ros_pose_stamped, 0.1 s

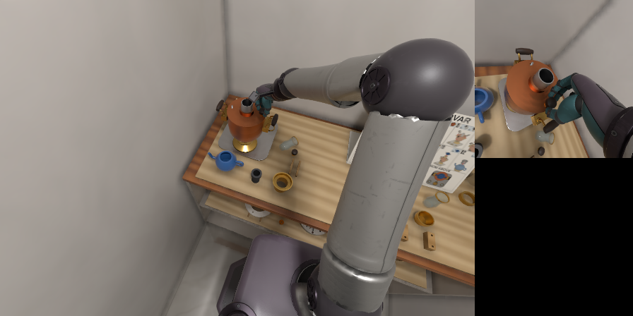R 569 289 256, 0 0 -100, 74 67 0, 21, tips 15 28 124, 23 64 125, 6 64 125, -10 41 66, -22 39 59. Base. Camera 6 179 858, 48 18 -86, 35 -94 0
pose: {position: {x: 0.5687, y: 0.2889, z: 0.2557}, orientation: {x: -0.407, y: -0.913, z: 0.002, w: 0.001}}
gripper: {position: 0.0214}
thumb: {thumb_x: 0.0148, thumb_y: 0.0277, thumb_z: 0.1244}
index: {index_x: 0.0234, index_y: 0.0644, index_z: 0.1253}
middle: {middle_x: 0.0060, middle_y: 0.0638, middle_z: 0.1254}
ring: {ring_x: -0.0102, ring_y: 0.0408, ring_z: 0.0660}
little: {little_x: -0.0215, little_y: 0.0392, little_z: 0.0592}
base: {forward: 0.0000, left: 0.0000, turn_left: 0.000}

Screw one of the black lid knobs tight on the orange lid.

pose: {position: {x: 0.5679, y: 0.2889, z: 0.2548}, orientation: {x: -0.511, y: -0.859, z: 0.002, w: 0.001}}
gripper: {position: 0.0051}
thumb: {thumb_x: 0.0168, thumb_y: 0.0437, thumb_z: 0.1206}
index: {index_x: 0.0224, index_y: 0.0568, index_z: 0.1236}
middle: {middle_x: 0.0060, middle_y: 0.0578, middle_z: 0.1229}
ring: {ring_x: -0.0102, ring_y: 0.0408, ring_z: 0.0633}
little: {little_x: -0.0205, little_y: 0.0392, little_z: 0.0562}
base: {forward: 0.0001, left: -0.0002, turn_left: 0.000}
